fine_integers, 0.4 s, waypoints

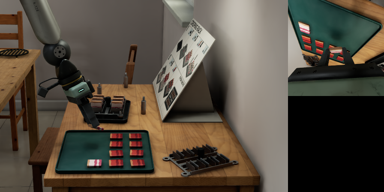R 526 -108 76, 43 -8 -90, -34 91 -24, 37. Base. Camera 600 -1338 564, 6 95 -31, 100 -5 2
52608,-10803,7566,-5498,26581,-2312,3658,0,0,0

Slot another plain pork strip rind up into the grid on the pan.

52969,1418,11250,-10608,27917,-4204,3543,24,3,-1
